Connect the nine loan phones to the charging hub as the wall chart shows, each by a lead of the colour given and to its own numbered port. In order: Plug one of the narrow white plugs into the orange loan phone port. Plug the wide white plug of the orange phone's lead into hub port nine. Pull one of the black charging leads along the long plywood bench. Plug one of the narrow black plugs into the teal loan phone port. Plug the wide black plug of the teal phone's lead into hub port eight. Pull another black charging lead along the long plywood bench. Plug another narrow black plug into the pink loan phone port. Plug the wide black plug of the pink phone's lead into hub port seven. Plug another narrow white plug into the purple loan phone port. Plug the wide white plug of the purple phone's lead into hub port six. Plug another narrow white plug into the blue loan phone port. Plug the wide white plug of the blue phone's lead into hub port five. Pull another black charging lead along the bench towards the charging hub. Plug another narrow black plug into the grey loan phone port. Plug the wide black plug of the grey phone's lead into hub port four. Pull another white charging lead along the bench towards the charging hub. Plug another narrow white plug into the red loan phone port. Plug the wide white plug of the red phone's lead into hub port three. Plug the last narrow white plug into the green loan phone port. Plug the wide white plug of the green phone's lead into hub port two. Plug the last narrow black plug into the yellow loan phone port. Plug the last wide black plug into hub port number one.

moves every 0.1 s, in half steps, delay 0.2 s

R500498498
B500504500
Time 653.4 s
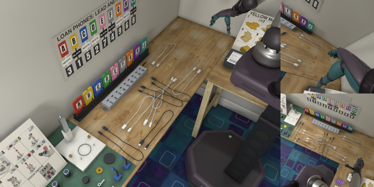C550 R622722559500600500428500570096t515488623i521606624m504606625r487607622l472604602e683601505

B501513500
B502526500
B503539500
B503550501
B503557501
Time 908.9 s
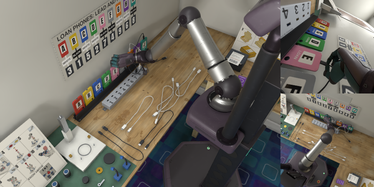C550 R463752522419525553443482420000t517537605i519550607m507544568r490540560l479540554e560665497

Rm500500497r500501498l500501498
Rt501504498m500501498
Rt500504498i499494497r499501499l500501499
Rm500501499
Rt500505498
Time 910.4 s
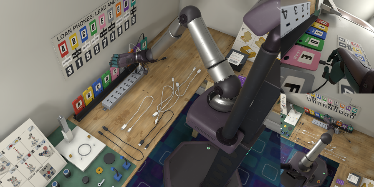C550 R464751522419526553443483420007t518532606i518565607m506543572r490541563l478539558e561664497

hold
R502498498r500499501
Rr500499501
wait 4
R523492492t499494500i499505500
R544486487500502500500
R574486492502514500500t500495500
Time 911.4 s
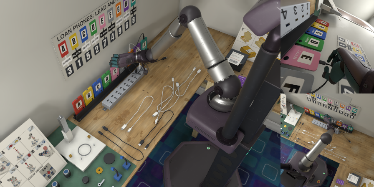C550 R464751522419526553443483420006t518532606i518563608m507543574r490540566l478539560e561663496

R593492507502532500500
R605502527504552497500
R610512544503568495500
R611520556503578493500
R608526565498580490500
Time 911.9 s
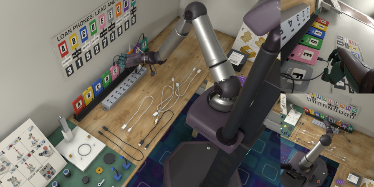C550 R478749522427525564432483429014t517526606i517568608m506543574r490540566l478539560e566657495

R603530570489580486500e498488488
R597532573477578484500e503484485
R589532572467576486500e507478484
R585534573459574488500
R581532572454570495500
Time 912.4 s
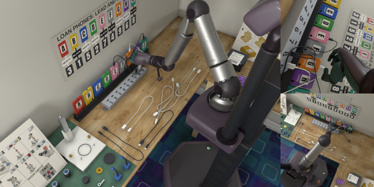C550 R500755536472533590404488474014t517526606i517568608m506543574r490540566l478539560e568654492

R577532571451568499500
R575534571448568506500
R572534570447566510500
R570534568448566516500
R568536566449564522500e511508514
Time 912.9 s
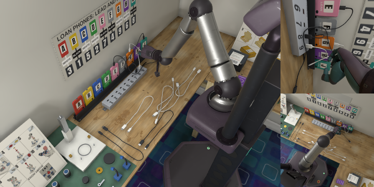C550 R519763551517560578404493526014t517526606i517568608m506543574r490540566l478539560e569650490

R568538566452564527500e510516522
R568542566455564531500e507522527
R567544564458562535500
R565550561462560538500
R557554554473548532500
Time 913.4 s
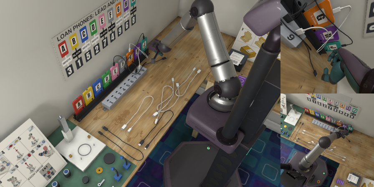C550 R534772564533586539427497568014t517526606i517568608m506543574r490540566l478539560e571652493

R547554542484534521500
R532540527492518512500
hold
hold
hold
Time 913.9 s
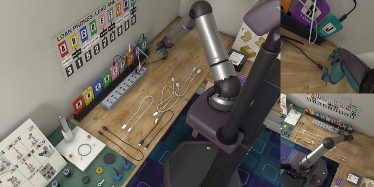C550 R544783573524596513451500587014t517526606i517568608m506543574r490540566l478539560e573660500

hold
R507522507500494500500
R515544513500490500500
R519554515500490500500
R514546510
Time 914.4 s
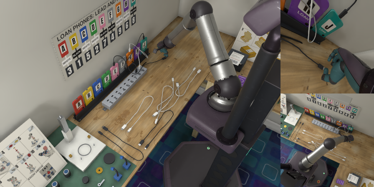C550 R545785574523597513452500588014t517526606i517568608m506543574r490540566l478539560e574661502

R509536504
R504528499
R502524498
R502518500
hold
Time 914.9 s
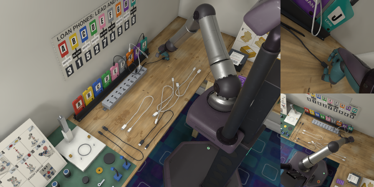C550 R547794576522597513448500585014t517526606i517568608m506543574r490540566l478539560e580669509

hold
R500502498
hold
hold
Rt500505500i500496501
hold
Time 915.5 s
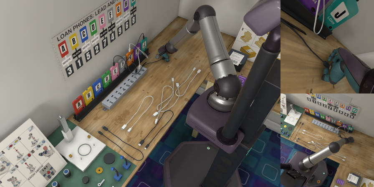C550 R547796576522596514448500585014t517526606i517567607m506543574r490540566l478539560e581671510

Ri500496500
Rt500502500i500495500
hold
Rt500502500i500496501
Rt500503500i500496501
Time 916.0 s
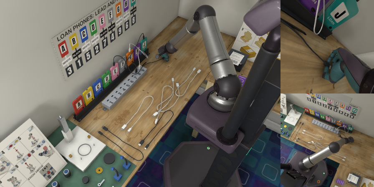C550 R547796576522597514448500585006t517531606i518562607m507543574r490540566l478539560e581671510

Rt500499500i500499500
Rt501502498i501497498m500500499r500500499l500500499
Rt501505497i501495497m500500497r500500497l501500497
R502500498t501507497i501494497
R502496498t500507497i501493497m500500497r500500497
R502492498m500500497r500500497l501500498
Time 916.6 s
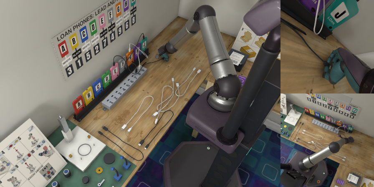C550 R547797576522597514448500585004t518532606i518560607m507543573r490540565l479539559e581671510

R502484498t500506498i501494498m500500497l501500498
R502480498t500503499i501496499m500500497r500500497l500500498
R502482498t500502499m500500497r500500497l500500498
Rm500500497r500501498l500500498
Rm500501498l500501498
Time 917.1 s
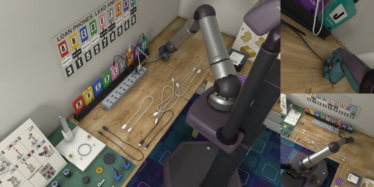C550 R547795576522597514448500585003t518533606i518560608m507543568r490540561l479540555e581669509

Rr500502499
hold
hold
R510490478e522490500
R522484453
R534482422500502500500
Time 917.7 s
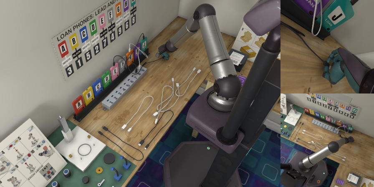C550 R547794576522597514448500585004t518533606i519560608m507544565r490542558l479541553e580668508

R544488400
R548494389500502500500
R550500387t500503499e564480494
R546506398t500504498i500495497m500500499r499501499l500501499
R540510411500502500500i500494497
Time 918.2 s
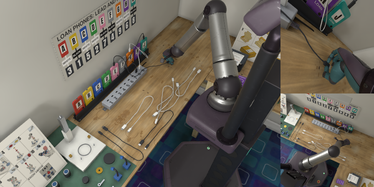C550 R555791559523596514449500586004t518533606i519560608m507544565r490542558l479541553e591662507

R530516433t500505497m500501498r500501498l500501499
R521520451t500503498i501496498
R513520471t500502499
R505516485m500499501r500500501l501500501
R503510493
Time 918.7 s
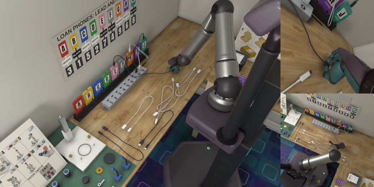C550 R561794544523596514450500586004t518533606i518560608m507545563r490543556l478542551e599662507

Rm500499502l500499501
hold
hold
Ri500497499
Rt500501500i500499500
Rt500499500i500501500
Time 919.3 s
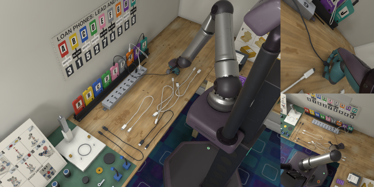C550 R562796543523596513450500586004t518533606i518560608m507544565r490543557l478541552e600664508

Rt500496501i500503499
Rt500494501i500505499
Rt499494500i499507500m500499504r500500502l500500502
Rt499497499m500500506r500497504
Rm500500506r500497504l501499505
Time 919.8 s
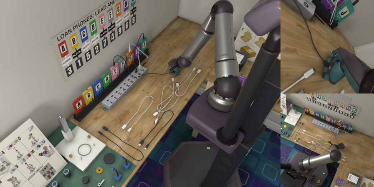C550 R562796543523596513450500586009t518529607i518563607m507544565r490543557l478541552e600664508

Ri499500500m500500505r500499503
Ri500499500r500500502l501499503
R500496500r500500502l500499502
Rr500500502
R500492498498500498500m500500501r500500502
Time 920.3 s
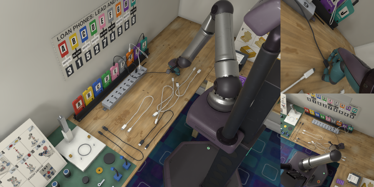C550 R562796543523596513450500586014t517526606i517568608m507543573r490540562l479540558e600664508

R497490494484496491500r500500502l500500501
R490486490468494482500
R482480489462478483500
R476478492468456492500
R480478494474438503500
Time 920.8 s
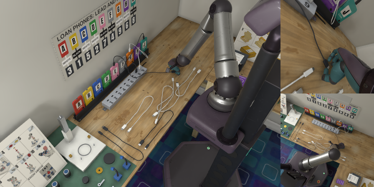C550 R562795542527596507449509585014t517526606i517567608m507543574r490540565l478539559e594660506

R491484496477426508500
R493488495478422510500
R495490495480420510500e541510514
R495492495479420508500e527514515
R495492495479420508500e516520517
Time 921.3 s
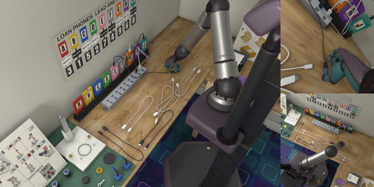C550 R558792540528596499420524555014t517526606i517567608m507543574r490540566l478539560e592655501

R495492495479420506500
R497492494476420505500
R495492495476420503500
R495494493476420501500
R495494493477420498500
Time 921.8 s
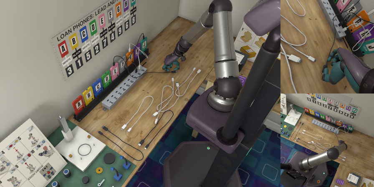C550 R556790540523597499403523500014t517526606i517567608m507543574r490540566l478539560e595658505

R495494493477420496500
R495492493477420494500
R495492495476422492500
R497492494478422490500
R497494494479422488500
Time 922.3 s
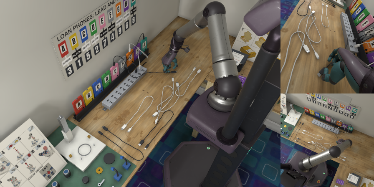C550 R555789539525597497420520444014t517526606i517567608m507543574r490540566l478539560e590667510

R497494493481420485500
R497494493482420483500
R497494493484420481500
R497494493486422480500e418532485
R497494493488422478500e419526479
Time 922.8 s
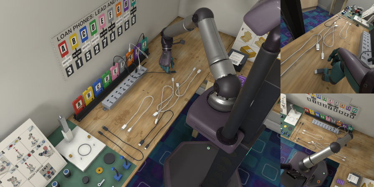C550 R555788538534594500464513408014t517526606i517567608m507543574r490540566l478539560e579676512

R497494493490420478500
R497494493491420475500
R497494493493422475500
R497494494494436479500
hold
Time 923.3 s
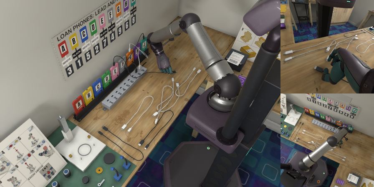C550 R554787537544589514521506402014t517526606i517567608m507543574r490540566l478539560e564681508

R500496498499482494500
hold
R502498500
hold
hold
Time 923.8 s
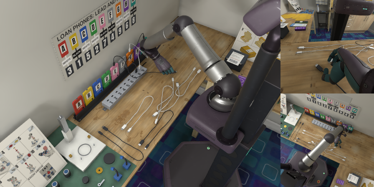C550 R554786537546585525547500412014t517526606i517567608m507543574r490540566l478539560e557681504

hold
R508508509500522500500
R514516518500546500500
R519524525500564500500
R519526527500566500500
R520530519500548500500
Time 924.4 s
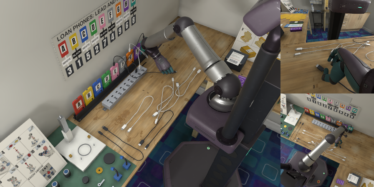C550 R555787538550585518535500406014t517526606i517567608m507543574r490540566l478539560e558683506

R518532511500528500500
R515532501
R508528500
R504524499
R502518500
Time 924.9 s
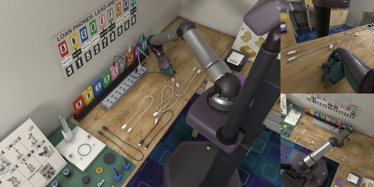C550 R558794541553585504508500400014t517526606i517567608m507543574r490540566l478539560e564694512

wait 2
R500502498
hold
Ri500501500
hold
Rt500505500i500495500
Ri500496500
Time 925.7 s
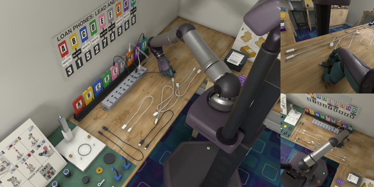C550 R558797541553585505508500400014t517526606i517567607m507543574r490540566l478539560e564697512

Ri500495500
Ri501496500
Rt500502500i501496500
Rt499498500i500496500
Rt499497500i500496500
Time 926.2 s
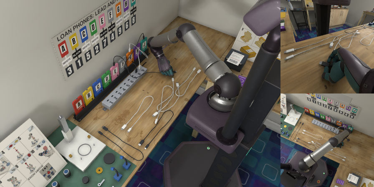C550 R558797541553585504508500400006t518531606i518561607m507543574r490540566l478539560e564697512

Rt500501499i500499499m500500499
R502500500t500506498i500497498m500500497r500501498l501501498
Rt501509497i501495497r500500497
R502498500t500506498i501496498m500500497l501501497
R502492498i501495498m500500497r500500497
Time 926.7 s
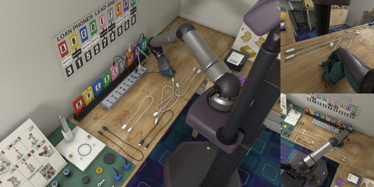C550 R558797541553585504509500400004t518532605i518559607m507543572r490541565l479540558e564697513

R502484498t500504498m500500497r500500497l500500498
R502476498t500501499i501497498m500500497r500500497l500500498
R502466500t499500500i500497499m500500497r500500497l500500498
R502460500m500500497l500500498
R502462500m500501498r500501498l500501498
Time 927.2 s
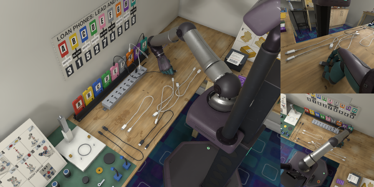C550 R558794541553585505509500400003t518533606i519560607m507543568r490540560l479540555e564695512

R502474498t500503499i501496498
hold
hold
hold
hold
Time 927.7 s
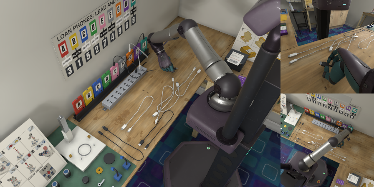C550 R559789541553585505509500400004t518533606i518560608m507544565r491541558l479541553e565690512

R486476492506510501500
R467454488515522501500
R441440479528538499500
R419442471536550499500
R403450462542556506500
R396458459542554518500
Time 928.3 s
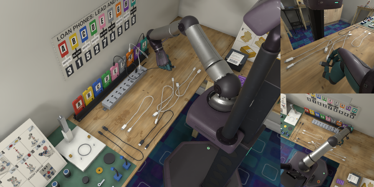C550 R551781539554584506492512401004t518533606i518560608m507544565r491541558l479541553e564682509

R399466460543542534500i501495498r499501500
R405472463542528549500t501504498i501494497m500500499r499501499l500500499
R414478468542514561500t501505498i501493497m500501498
R423482470543504565500t501506497r500501499
R427486471542498569500t500507497i501492496r500501499l500501499
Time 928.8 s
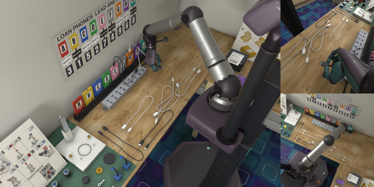C550 R532775532540590516462533414004t518533606i519560608m507544565r490542557l478541552e565667501

R432488472542492569500m500500499
R436492476540484570500r500501499
R439494477538478568500
R441498479536474569500
R441500481536474569500
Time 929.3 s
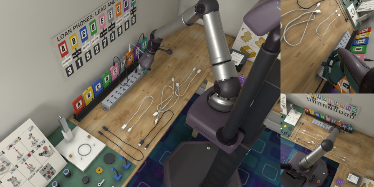C550 R515773527495590543448534422004t518533606i518559608m507545563r490543556l478542551e578653496

R442504483534474571500
R440506485532476569500
R437510490527480564500
R436516494521486555500
R443524499512492540500
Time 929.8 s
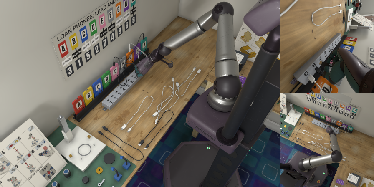C550 R501774524450566556447528420004t518533606i518559608m507545563r490543556l478542551e602667510

R456528504
R474522505i501493497
Rt500504498i501496498
Rt501503498m500500501r500500501l501499500
Rl501499501
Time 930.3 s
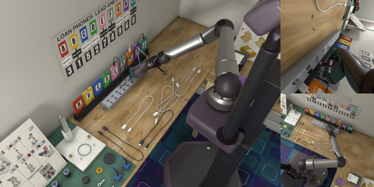C550 R491778524435550557445522419004t518533606i518559608m507545563r490543556l478542551e613696520

Rt500503499m500499502r500499501
Rr500499501
hold
R502502498502500500500
R502506500506500499500
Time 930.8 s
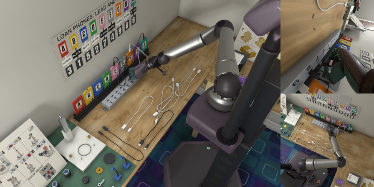C550 R490778524434549557446522419004t518533607i518559608m507544565r490542557l479541552e613698520

R502510500508500498500
R502510500
hold
R502504498500500502500
R502502498496500503500
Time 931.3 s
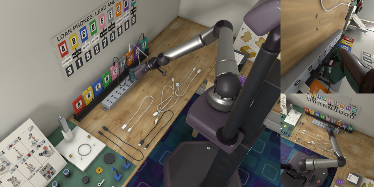C550 R490780525435548559446525420004t518533607i518559608m507544565r490542558l479541552e612698520

R502500498491500506500
R502498502487500509500
R503498504484500513500e542566498
R503500504482500514500
R505502505480500514500
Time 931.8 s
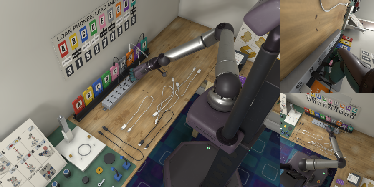C550 R491780524433548556445519419004t518533607i518559608m507544565r490542558l479541552e614702521

R505502503482500514500e540582488
R505502505484500511500t500503498
R505504505488500510500t501504498i501495498
R505504503491500508500t501505497i501494497m500501499r500501499
R504504501495500505500t501506497i501493496l500500499
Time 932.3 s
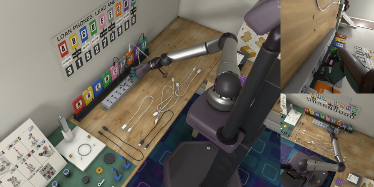C550 R491780525429549550444504417004t517533606i518559608m507544565r490542558l479541552e623717519

Ri501492496m500501498
Rt501507497r499500499l500501499
R500502500
hold
hold
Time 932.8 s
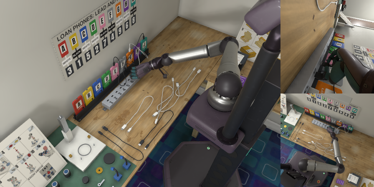C550 R492781526427548549444499417004t517533606i518560608m507545563r490543556l478542551e625722518

Rt502512494i503487492m500499501l500499501
Rt503519489i504481487
R500506500500502500500t503520488i504480486
R502508500500506500500t503521488i502479486l501500500
R502508500500512500500m500501499
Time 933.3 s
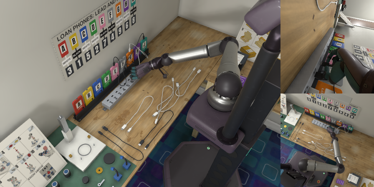C550 R491781526427548549444499417003t517533606i520559608m507544563r489543556l478541552e625722518

R502508500500516500500
hold
R502510502500504500500
R502510502500494500500
R503510504500486500500
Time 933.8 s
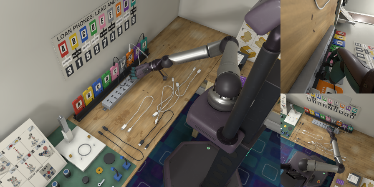C550 R492781526431548554438499421004t516533606i519560608m507545563r489543556l478541551e625722518

hold
hold
hold
hold
hold
